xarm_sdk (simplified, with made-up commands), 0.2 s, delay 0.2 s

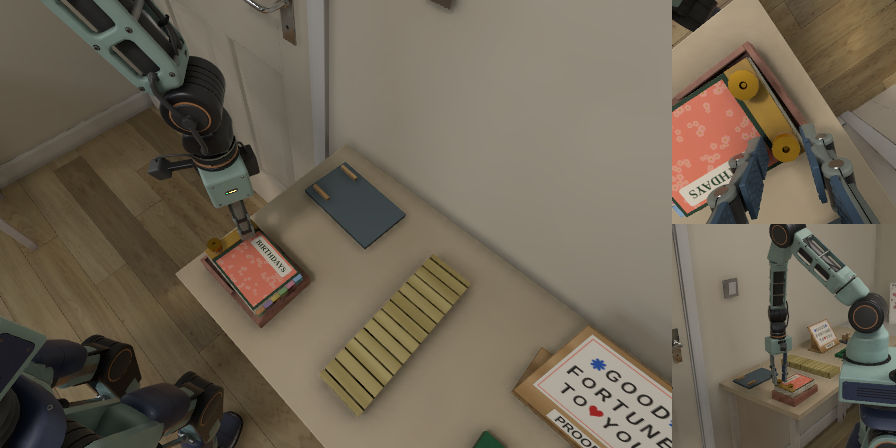R 384 -185 97, 1 1 -100, 69 72 2, 33. Base. Camera 109 -460 676, 49 17 -86, 35 -94 2
arm.set_servo_cartesian([384.3, -185.5, 96.8, 179.1, 0.1, 136.2])
arm.set_gripper_position(205)
base.move(0.0, 0.0, 0.0)

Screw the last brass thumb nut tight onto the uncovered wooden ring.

arm.set_servo_cartesian([384.2, -185.5, 96.6, 179.6, 0.7, 187.4])
